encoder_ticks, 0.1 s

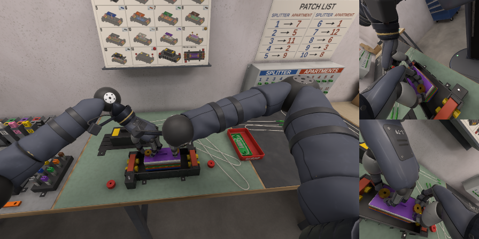R joints 100 39 -101 130 59 -96 113, 460 -137 99, 0 0 -100, 92 -39 0, 21, tips 15 28 124, 23 65 125, 6 64 125, -9 41 58, -21 40 53. L joints 77 15 -70 79 106 -85 -60, 488 -40 99, 0 1 -100, 54 84 1, 21, tips 15 -29 124, 24 -65 125, 6 -64 125, -9 -41 58, -21 -40 52. Torso joints 645. Base. Head -20 39. Camera 131 -30 519, 73 -27 -63, -35 -94 0
3184,2492,902,3523,2717,951,3337,21,15,28,124,23,65,125,6,64,125,-9,41,58,-21,40,53,2926,2217,1248,2943,3259,1078,1363,21,15,-29,124,24,-65,125,6,-64,125,-9,-41,58,-21,-40,52,645,0,0,2048,1816,2488

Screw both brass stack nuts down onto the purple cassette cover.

3183,2609,896,3557,2673,1164,3024,27,15,27,124,23,68,125,6,68,125,-9,41,58,-21,40,53,2915,2299,1231,3096,3140,1238,1695,26,15,-27,124,23,-68,125,6,-66,124,-10,-41,57,-21,-40,52,646,0,0,2048,1816,2488
